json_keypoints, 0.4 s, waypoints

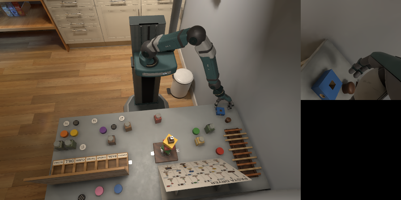R 400 507 85, 31 -2 -95, 22 97 5, 74, tips 15 2 125, 21 91 125, 4 91 125. Base. Camera 896 -115 1115, -50 9 -86, 11 99 3
{"arm": {"points": [363.0, 509.8, 198.5, 390.2, 461.2, 82.2, 410.7, 553.2, 86.8], "thumb": [15.2, 2.0, 124.5], "index": [21.4, 91.2, 125.4], "middle": [4.3, 91.4, 125.3]}, "base": [0.0, 0.0, 0.000]}

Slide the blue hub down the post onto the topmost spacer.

{"arm": {"points": [362.9, 524.8, 141.6, 391.9, 477.2, 25.4, 410.4, 569.3, 30.4], "thumb": [15.3, 2.7, 124.5], "index": [21.4, 91.1, 125.3], "middle": [4.3, 90.9, 125.3]}}
